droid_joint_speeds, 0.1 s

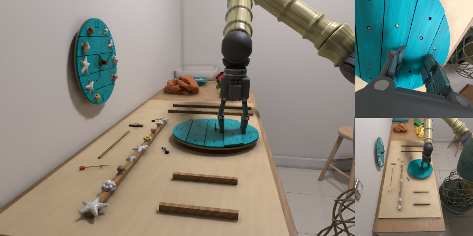R joints 134 33 49 127 -66 -60 -3, 560 -86 56, 0 0 -100, -98 22 0, 49. Torso joints 471. Base. Camera 775 709 317, -6 -96 -28, -100 6 -1

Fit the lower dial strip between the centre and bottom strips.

[0.00, 0.00, 0.00, 0.00, 0.00, 0.00, 0.00, 0.43, 0.000, 0.000, 0.000, 0.00]
